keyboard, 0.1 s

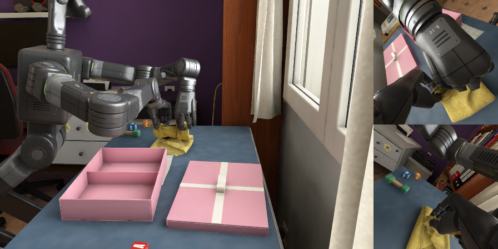R -119 364 1273, 4 98 21, 25 -21 95, 2, tips 16 36 125, 22 53 127, 3 52 128, -13 47 122, -27 49 109. L -20 365 1250, 7 94 33, 20 -33 92, 0, tips 16 -38 125, 23 -52 126, 8 -51 126, -12 -47 121, -28 -49 109. Base. Camera 469, 0 28 96, 100 1 0

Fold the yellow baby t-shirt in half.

R> a1 f5 s5 x2 L> a1 f5 s4
